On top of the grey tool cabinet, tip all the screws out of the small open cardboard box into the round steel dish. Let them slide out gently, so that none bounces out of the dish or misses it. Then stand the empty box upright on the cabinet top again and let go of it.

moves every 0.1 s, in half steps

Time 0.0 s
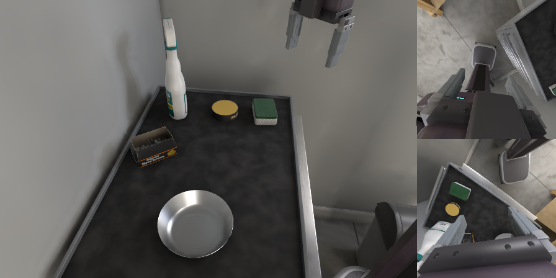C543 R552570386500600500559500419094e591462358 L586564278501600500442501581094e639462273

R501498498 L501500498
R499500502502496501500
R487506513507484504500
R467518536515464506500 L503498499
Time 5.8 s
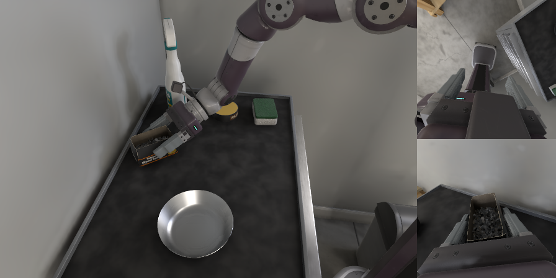C543 R460625377421542456452501588071e536541387 L586564278501600500442501581094e639462273

R520428470491506495500
R535422449486508492500
R546432430482510487500
R553446415480512486500
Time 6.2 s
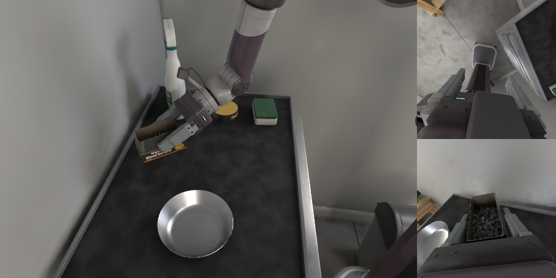C543 R468611365421545458460515590071e536522382 L586564278501600500442501581094e639462273

R555458412479512485500
R556470410479512485500
R558476406479512485500
R562482404480512486500
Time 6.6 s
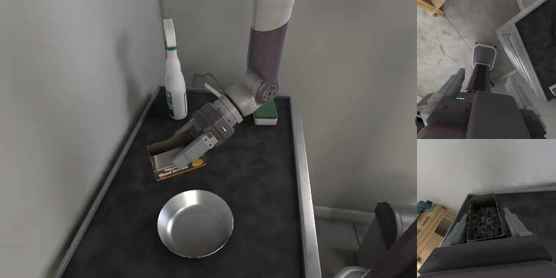C543 R479607348422548459471530591071e536511370 L586564278501600500442501581094e639462273

R562486407480514486500
R562492407479514485500
R560498407479512485500e489496417 Le500502500
R558504411480512486500
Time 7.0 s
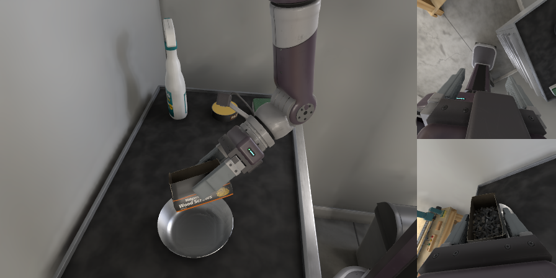C543 R493606327424551461487547587071e534507352 L586564278501600500442501581094e639462273

R551506421484512488500
R540506440486508492500
R527506462491504495500
R515502483
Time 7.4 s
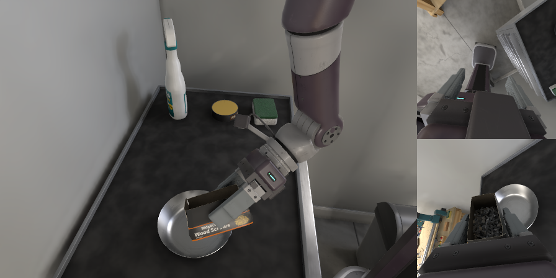C543 R500608315424553462496554584071e534509338 L586564278501600500442501581094e639462273

hold
hold
R504496500
hold
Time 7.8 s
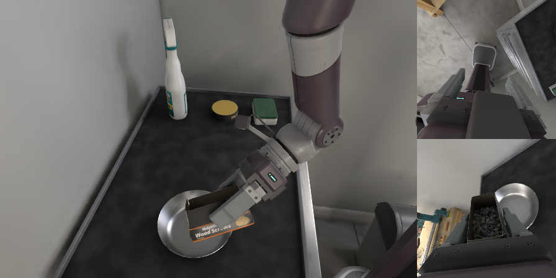C543 R500608316425553462496554584071e534509337 L586564278501600500442501581094e639462273

hold
R503496499495500497500
R504500500491502492500
R506504501485504486500
